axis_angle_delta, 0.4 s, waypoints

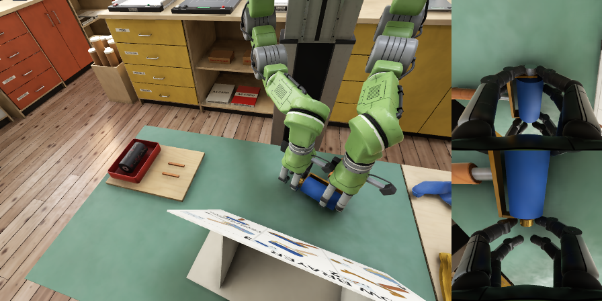R 453 -46 28, -9 5 -99, 88 -47 -10, 27, tips 18 -22 146, 18 21 146, -18 14 144, -18 -13 144. L 510 65 34, 0 0 -100, 84 -54 0, 15, tips 19 22 146, 18 -9 146, -18 -39 146, -18 36 146. Base. Camera 884 -123 603, -65 -20 -73, -21 97 -8

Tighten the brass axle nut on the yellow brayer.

right position: -0.3 0.2 0.0; rotation: -0.51 -0.86 0.01 47.4; gripper: 2.7; thumb: 0.0 0.1 0.1; index: 0.0 0.0 0.1; middle: 0.0 0.7 0.3; ring: 0.0 -0.7 0.3
left position: 0.0 0.1 -0.1; rotation: 0.29 0.23 0.93 0.3; gripper: 0.1; thumb: 0.0 -1.3 -0.5; index: 0.0 1.8 -0.9; middle: 0.0 1.8 -0.3; ring: 0.0 -2.1 -0.5
base: 0.0 0.0 0.0
